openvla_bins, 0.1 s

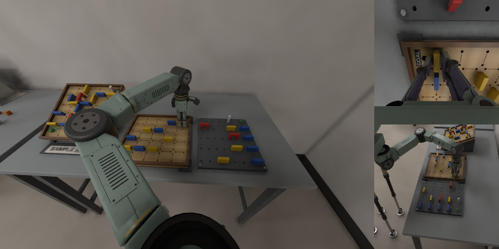R -25 -16 695, 1 74 67, -5 67 -74, 22. Base. Camera 495, 0 -74 -67

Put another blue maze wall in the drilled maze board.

128 124 125 128 128 128 47 128 128 128
